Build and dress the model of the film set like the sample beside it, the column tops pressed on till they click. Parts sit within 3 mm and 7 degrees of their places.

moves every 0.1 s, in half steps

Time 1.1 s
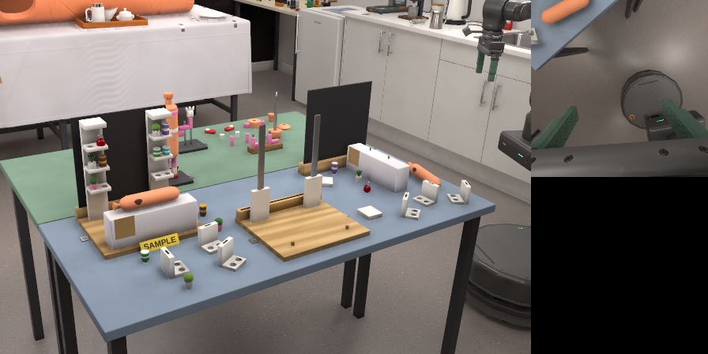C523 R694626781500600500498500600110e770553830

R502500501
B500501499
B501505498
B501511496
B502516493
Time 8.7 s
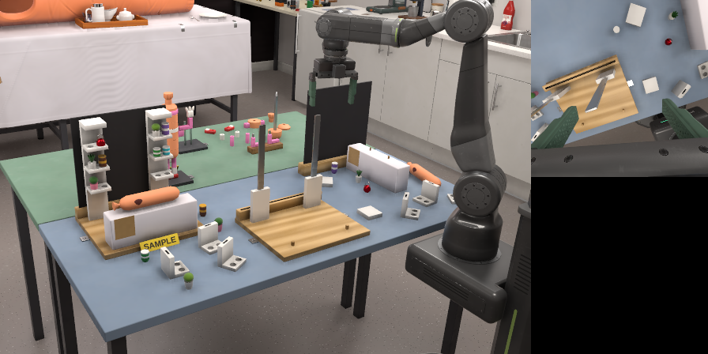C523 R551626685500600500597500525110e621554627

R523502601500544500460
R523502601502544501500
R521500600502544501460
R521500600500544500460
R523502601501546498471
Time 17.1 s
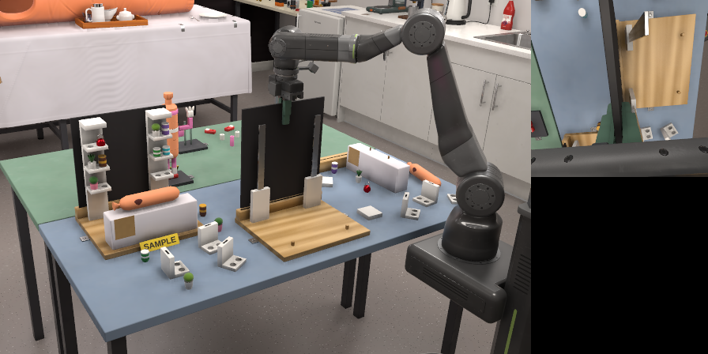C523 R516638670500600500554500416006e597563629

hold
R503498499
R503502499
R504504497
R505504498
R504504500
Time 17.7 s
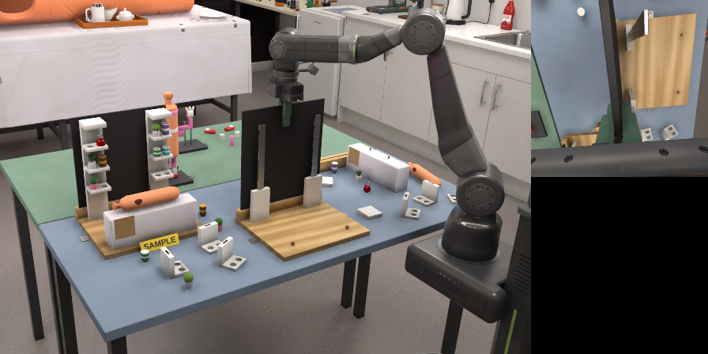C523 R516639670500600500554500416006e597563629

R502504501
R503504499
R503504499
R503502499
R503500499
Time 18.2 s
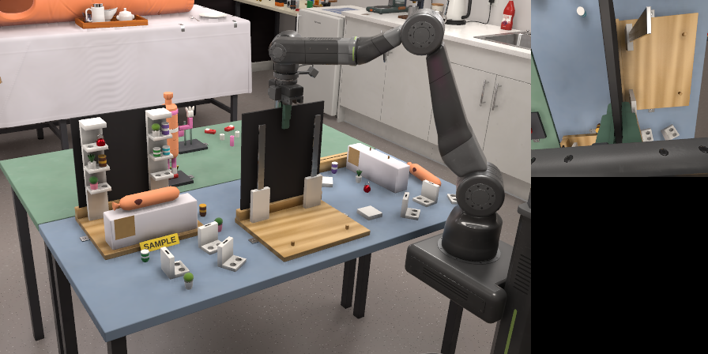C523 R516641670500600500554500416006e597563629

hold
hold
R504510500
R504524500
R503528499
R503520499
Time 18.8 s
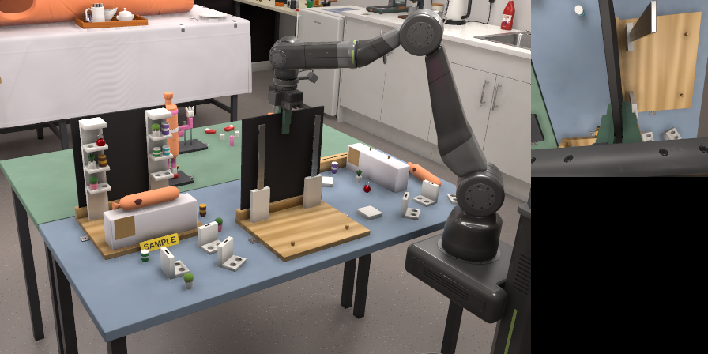C523 R516645670500600500554500416006e596563629

hold
hold
R503500499500500500510
R503500499500500500503
hold
hold
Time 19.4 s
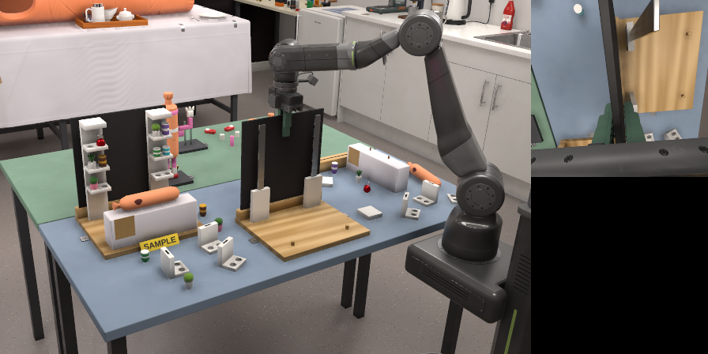C523 R516647670500600500554500416016e596563629

R503494499
R503462499
R503424499
R503402499
R504398500
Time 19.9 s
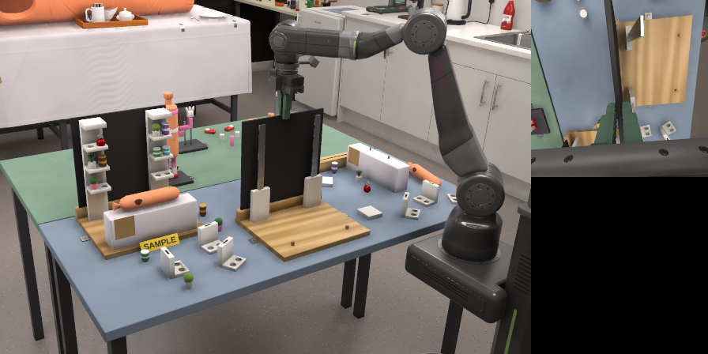C523 R516634670500600500554500416008e598562628

R509408500
R518428501501502498500
R540464501502504496500
R565496501503506495500
R589518503505508491500
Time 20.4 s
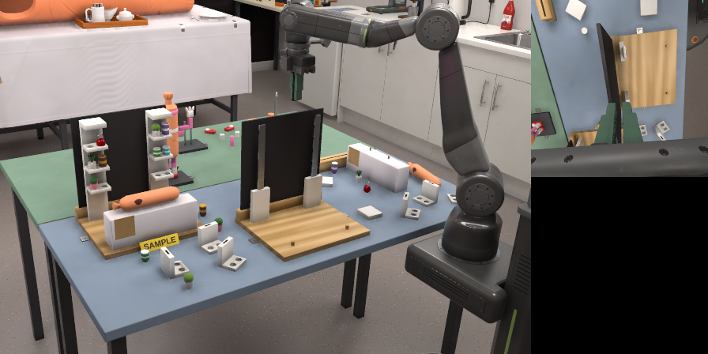C523 R526620670503600502551500414008e605559627

R602530505506510489500
R605536507506510489500
R605536507505510491500
R604536509505512491500
R605538511506512489500
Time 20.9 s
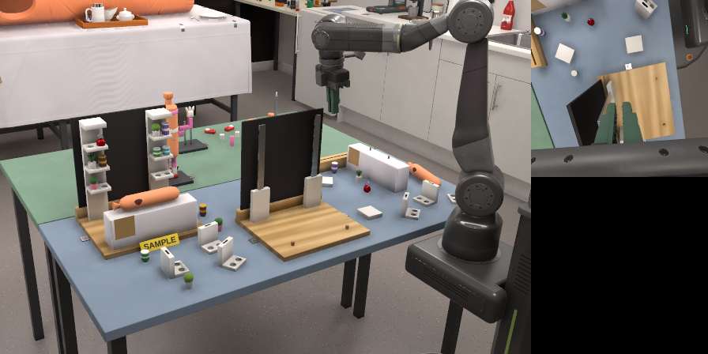C523 R554630673512599506542500409008e622554623

R603540512504510488500
R603542512504510488540
R602542514504510488540
R601544516504512488540
R598546516504512488540
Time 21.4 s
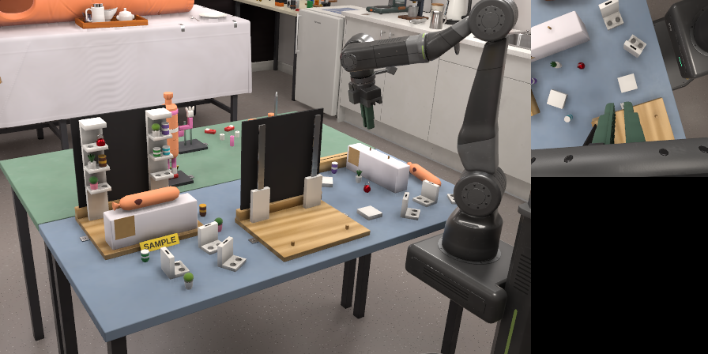C523 R581642677522597508533500405022e634552619

R597546518504510488540
R596546520504510488539
R595548522504510488500
R595550522504510488500
R594550524504510488500
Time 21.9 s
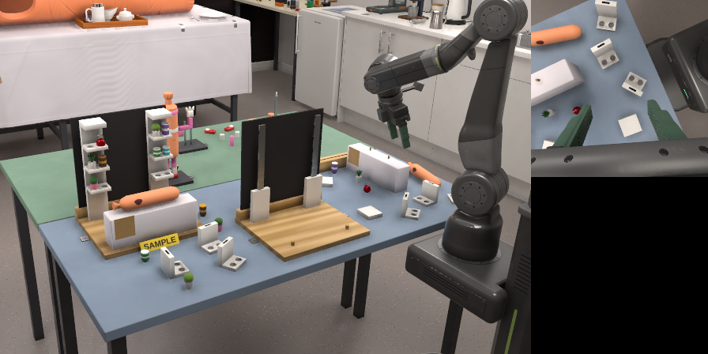C523 R606655682533594508524500403072e638551619

R593552525502512488500
R592554527502512488500
R589554530502510488500
R589554530504510488500
R588556531504510488500
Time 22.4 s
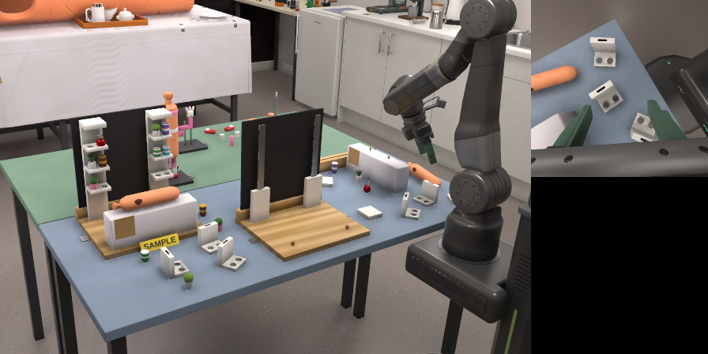C523 R631670690543590506513500401072e633552627

R588556531502510488500
R584558534502510488500
R583558536502510488500
R579558534501510489500
R573554533501510489500
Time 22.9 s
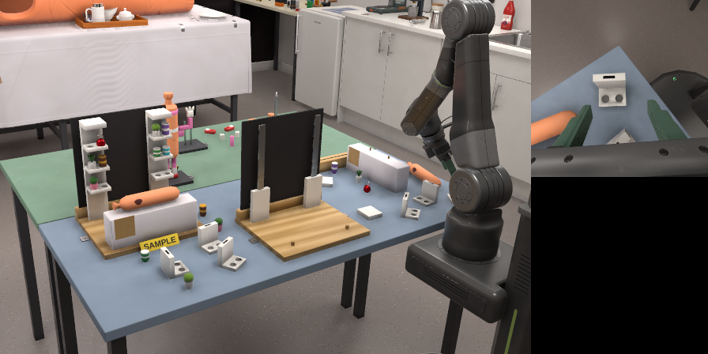C523 R653686699553585501504499400072e628557648

R556542526502506492500
R537528520501504494500
R519512510
hold
R500500500
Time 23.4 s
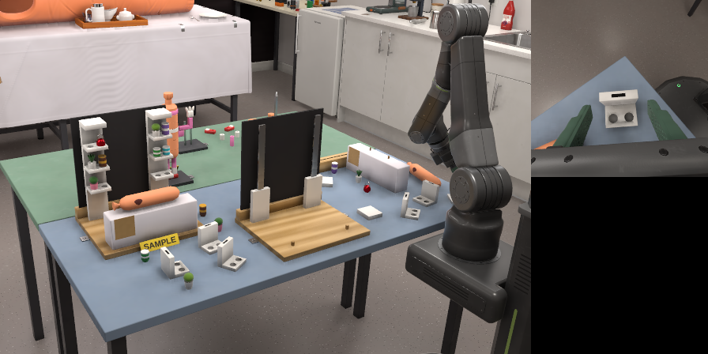C523 R660691702556583500501499400072e629562659

hold
hold
R503510499
R507524499
R513540500
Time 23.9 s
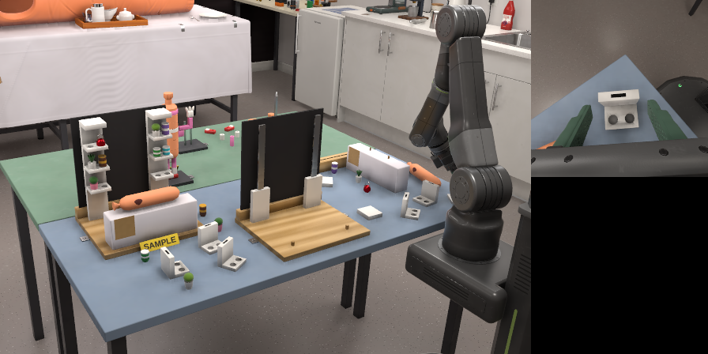C523 R661695703556583500501500400072e629563662

R516548500
R519548499
R517544498
R515536497
R513526498
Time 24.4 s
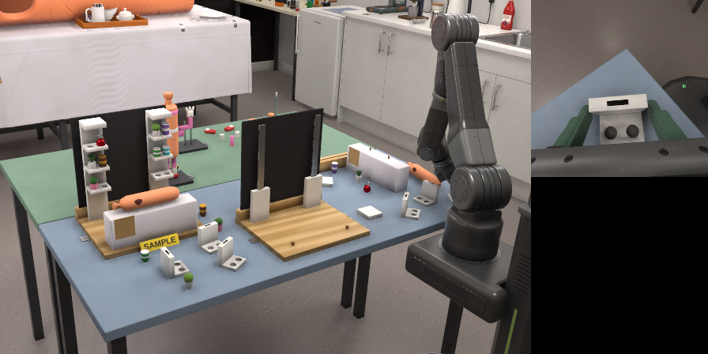C523 R666706703556583500501499400072e630571675

R507514499
hold
hold
R499498497500500500479
R501500498
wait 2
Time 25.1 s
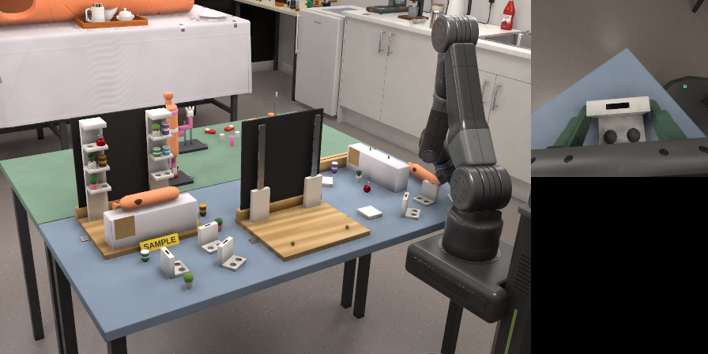C523 R666708703556583500501499400066e630572677

hold
hold
hold
R499498497503500499492
hold
R501498498500500500500
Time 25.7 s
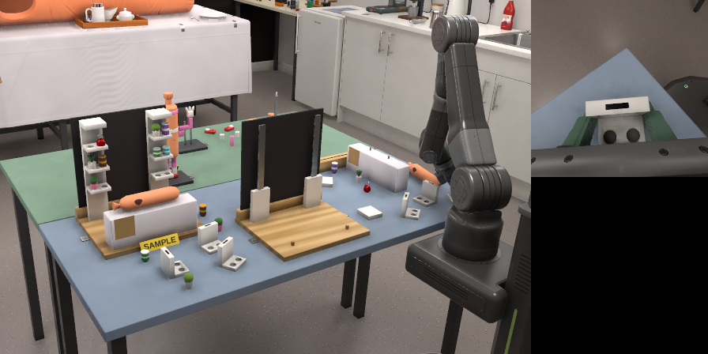C523 R666708703556583501501500400057e630572677

R500500500
hold
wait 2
R499500497
R497500496
hold
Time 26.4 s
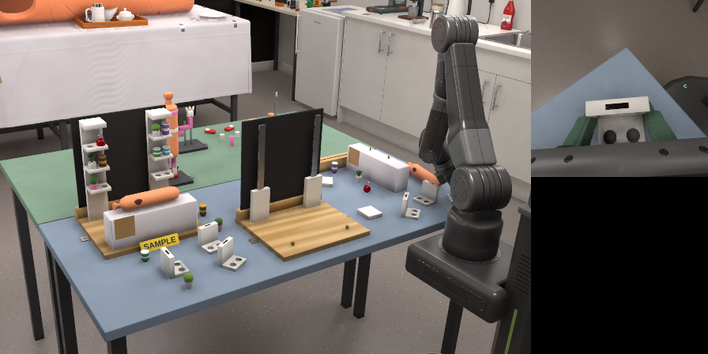C523 R666708702556583500501500400057e630572677

hold
hold
R498482499
R496460498500498500500
R484442496500492500500
R467434494500484500500
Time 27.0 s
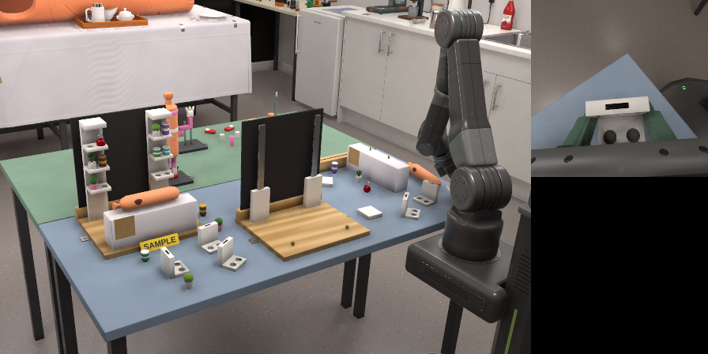C523 R664699702556583503505500400057e630567669

R444430490498474499500
R424428489498464499500
R415430488498460499500
R415430486497458501500
R415432486497458501500
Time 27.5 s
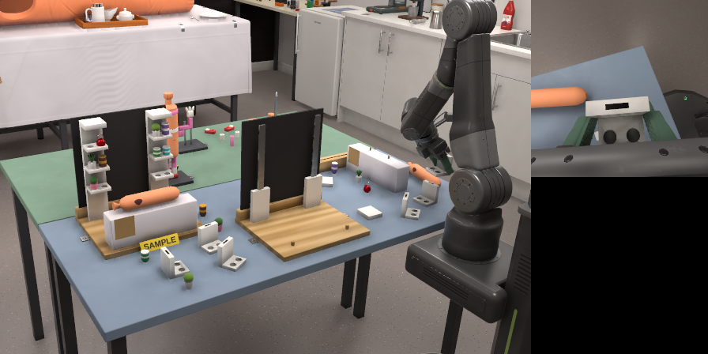C523 R643680699552583520539498408057e627556642

R412432487498458499500
R409432487498458499500
R407434486498456499500
R407436486497456501500
R407436486497456501500
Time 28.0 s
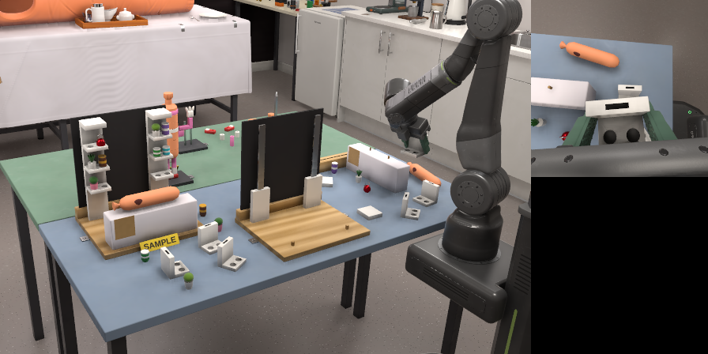C523 R621664695542583537569497428057e635552622

R406436485500454500500
R402438484500454500500
R400442483500452500500
R399444484500452500500
R398444483500452500500
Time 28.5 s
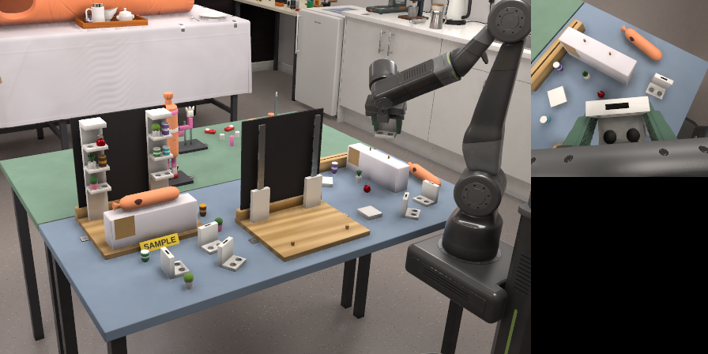C523 R595648690524583551593496463057e644551615

R397446481499450502500
R396448478499450502500
R394450477501448503500
R392454476501448503500
R392456476501448503500
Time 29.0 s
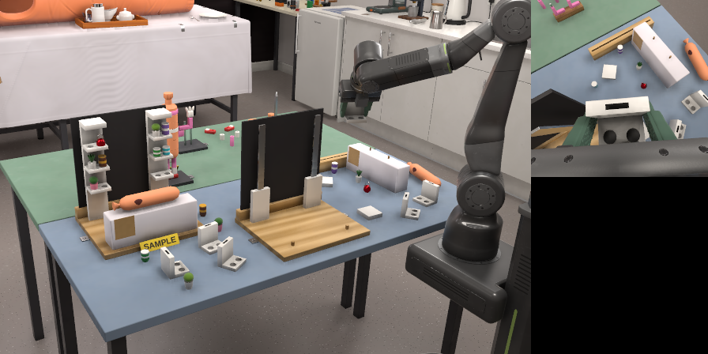C523 R564633683495583556599497514057e645551614

R392460473498446504500
R395466471498446504500
R411474475500454504500
R431486481500466504500
R458506489499478502500
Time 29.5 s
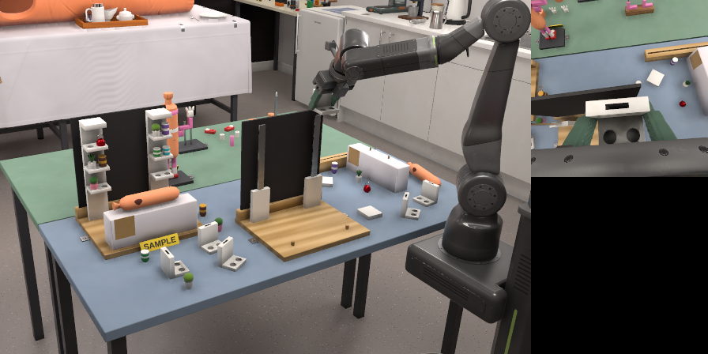C523 R541626676471583548585500552057e640551616

R482520495
R496516500
R500506500500498500500
hold
hold
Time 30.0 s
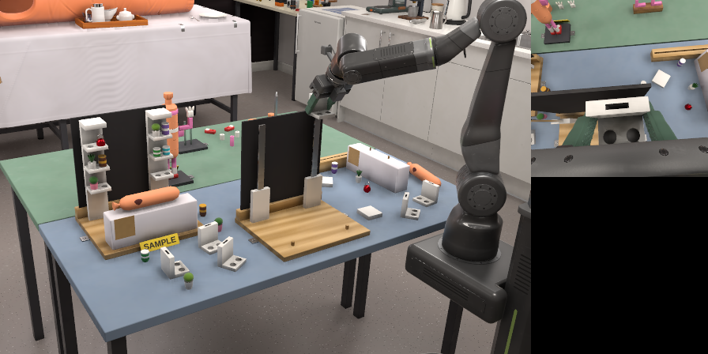C523 R539629676470583547584499555057e637551616

hold
hold
R504500502
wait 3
R502500501
R504504502
R504506505
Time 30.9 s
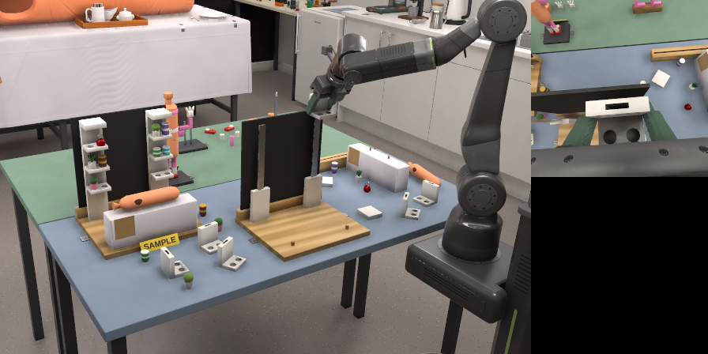C523 R540630677470583547584499555057e637551616

R504506502
R502508501
R500510500
R502508501
hold
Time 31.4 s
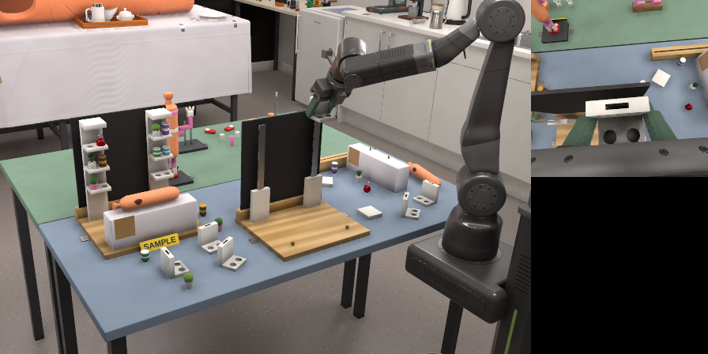C523 R540632677470583547584499555057e637551616

R503500499
hold
hold
R502514501
R502532501
R502552501
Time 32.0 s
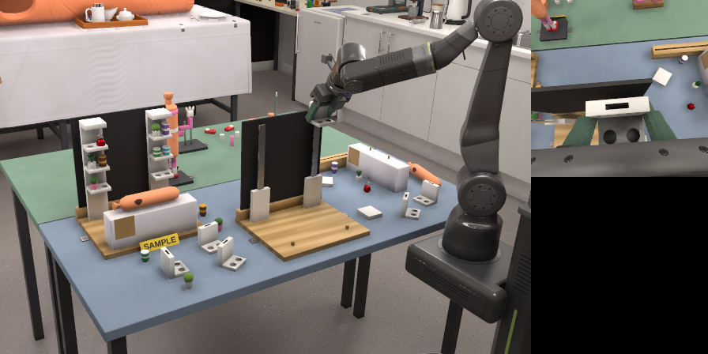C523 R540637677470583547584500555057e635552617

R502568501
R502578501
R502580501
R503578499
R503578499
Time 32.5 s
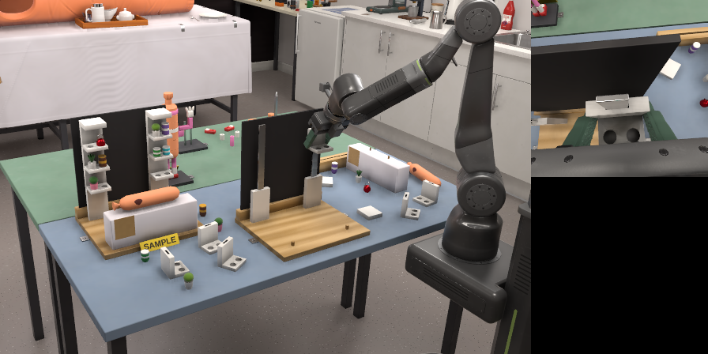C523 R540657677470583547584499555057e625553619

R502578501
R502578501
R502572501
R502564501
R503544499
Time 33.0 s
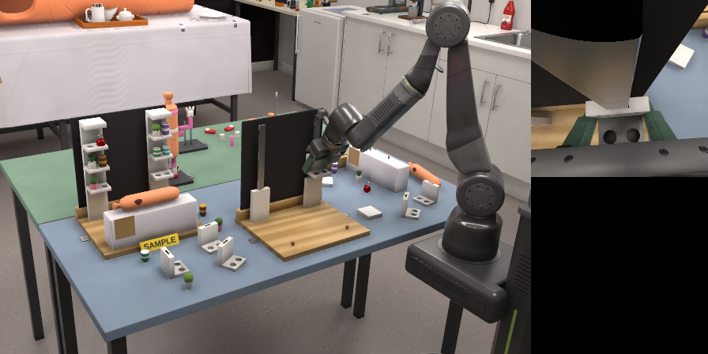C523 R540675677470583547584499555057e610557625

R503526499
R503510499
R502502501
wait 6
R502500501500500500510
R502500501500500500509
hold
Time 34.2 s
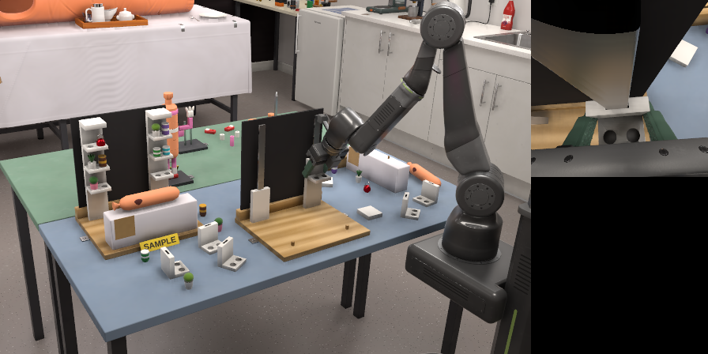C523 R540679677470583547584499555057e607558627

hold
hold
hold
R503492495
R510482485
R519468474
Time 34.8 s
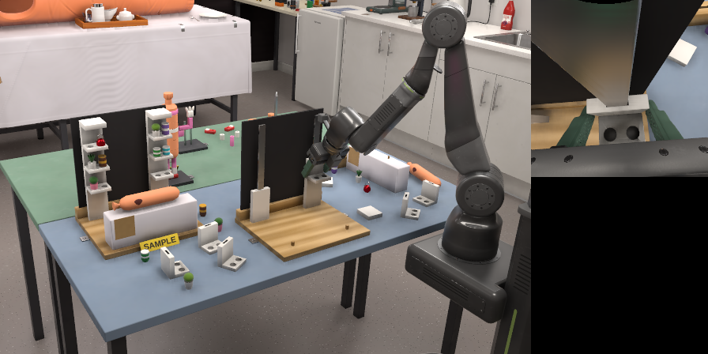C523 R541677676470583547584499555066e609557626

R523458462
R513460455
R486478449
R455498448500498500500
R430516444502496501500
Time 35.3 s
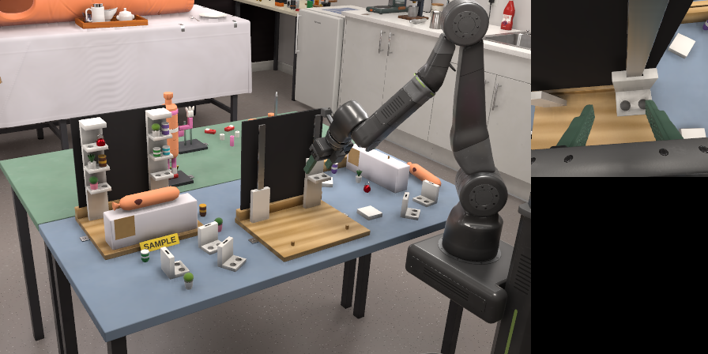C523 R539670663469583547583499555066e616555619

R418524442501494503500
R412526439501494503500
R412524439502494501506
R413524437502494501500
R413526437499494502500
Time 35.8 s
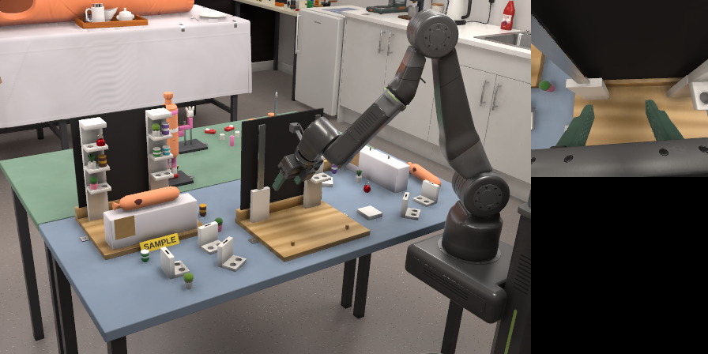C523 R516677647466582547581499559073e596562613

R414526440499494502500
R414524440501494503500
R414524440501494503500
R413524437501494503500
R415524438502494501500
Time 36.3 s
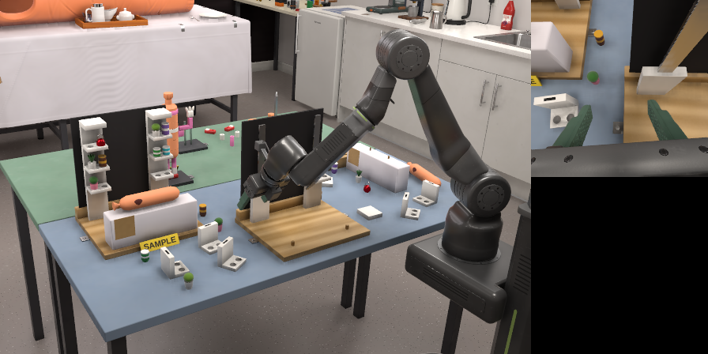C523 R492684630463581546578500563072e579573604

R415524438502494501500
R418524442501496503500
R427520449501496503500
R446514462
R468508476499496502500
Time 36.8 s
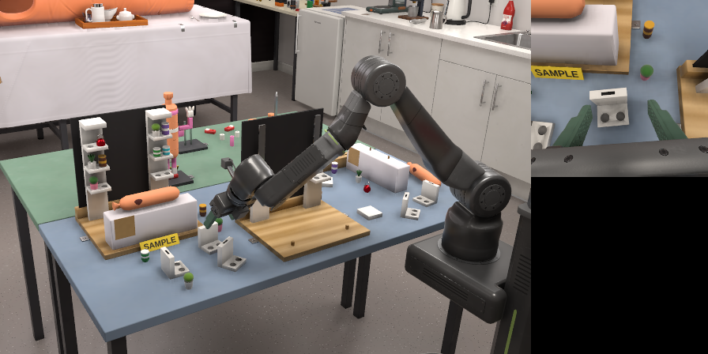C523 R472691616461580546575499566072e566586596

R486502488
hold
hold
R497510505
R493524510
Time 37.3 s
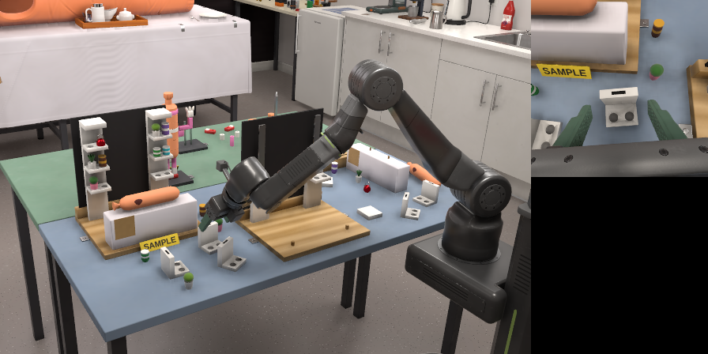C523 R470692614460580545574500567072e564588595

R488538514
R486544517
R486546517
R489542517
R491534513
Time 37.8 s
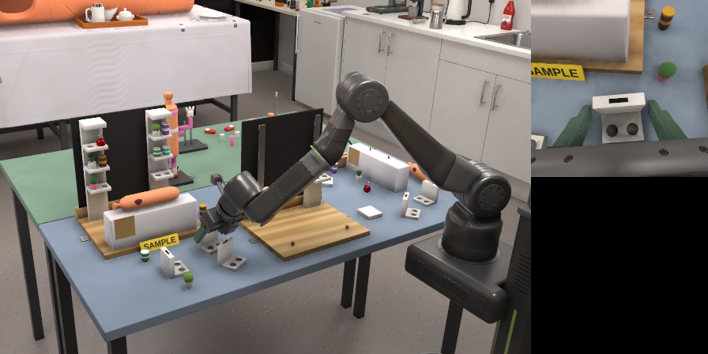C523 R466703618460580545574500567072e557596597

R493526510
R497514505
hold
hold
R502498501500500500479
hold
